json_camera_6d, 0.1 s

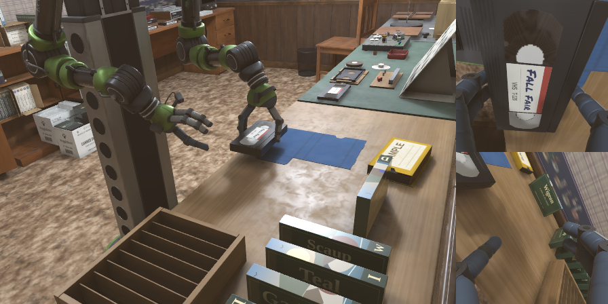R -62 -40 936, 89 42 -15, 8 -49 -87, 80, tips 0 -49 146, 12 48 147, -12 48 147. L 98 -55 1112, -2 94 33, 85 19 -49, 97, tips 0 56 146, 12 -57 147, -12 -57 147. Base. Camera 541, -8 -88 -47
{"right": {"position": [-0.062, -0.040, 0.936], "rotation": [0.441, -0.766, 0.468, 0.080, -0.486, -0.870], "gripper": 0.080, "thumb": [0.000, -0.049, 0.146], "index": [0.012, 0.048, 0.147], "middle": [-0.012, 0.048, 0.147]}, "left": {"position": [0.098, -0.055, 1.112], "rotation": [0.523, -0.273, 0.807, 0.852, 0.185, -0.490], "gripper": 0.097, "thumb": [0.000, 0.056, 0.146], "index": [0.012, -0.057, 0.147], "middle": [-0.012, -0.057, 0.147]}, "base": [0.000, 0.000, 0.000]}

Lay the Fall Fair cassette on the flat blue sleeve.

{"right": {"position": [-0.062, -0.040, 0.936], "rotation": [0.441, -0.765, 0.469, 0.080, -0.487, -0.870], "gripper": 0.080, "thumb": [0.000, -0.049, 0.146], "index": [0.012, 0.048, 0.147], "middle": [-0.012, 0.048, 0.147]}, "left": {"position": [0.099, -0.055, 1.112], "rotation": [0.523, -0.273, 0.807, 0.852, 0.185, -0.490], "gripper": 0.082, "thumb": [0.000, 0.034, 0.146], "index": [0.012, -0.038, 0.148], "middle": [-0.012, -0.038, 0.148]}, "base": [0.022, 0.046, 0.000]}
